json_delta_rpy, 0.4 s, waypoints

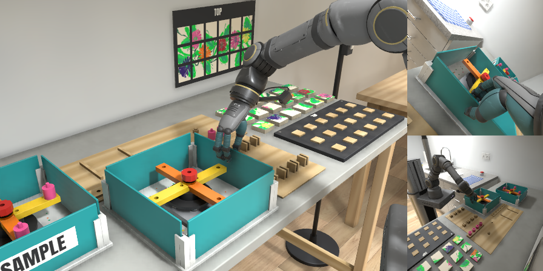R 504 -48 75, 1 3 -100, 30 95 3, 13, tips 12 26 104, 20 53 105, 5 52 105. Base. Camera 236 645 478, 39 -81 -43, -90 -43 0

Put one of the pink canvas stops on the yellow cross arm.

{"arm": {"position": {"x": 0.4, "y": -0.6, "z": 19.6}, "grip": 0.22, "thumb": {"thumb_x": 0.2, "thumb_y": -4.3, "thumb_z": -0.3}, "index": {"index_x": 0.3, "index_y": 3.8, "index_z": 0.0}, "middle": {"middle_x": 1.0, "middle_y": 4.2, "middle_z": 0.0}}, "base": {"forward": 0.2, "left": -0.1, "turn_left": 0.0}}
